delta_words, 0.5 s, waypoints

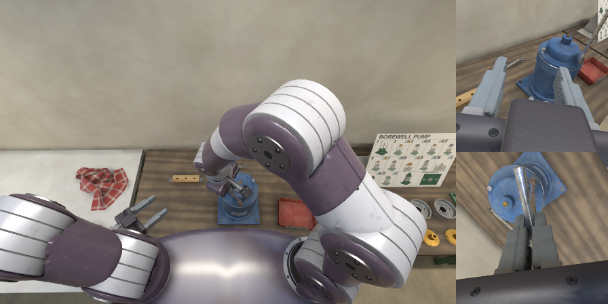R 8 639 285, 21 97 12, -48 21 -85, 9. L -235 717 252, 68 17 71, 72 1 -69, 56. Base. Camera 1062, 0 84 55, 100 0 0

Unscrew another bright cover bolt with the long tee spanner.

R right 17 up 3 away 10 tipnear 3 ccw 2 tipleft 3 close 9 L right 0
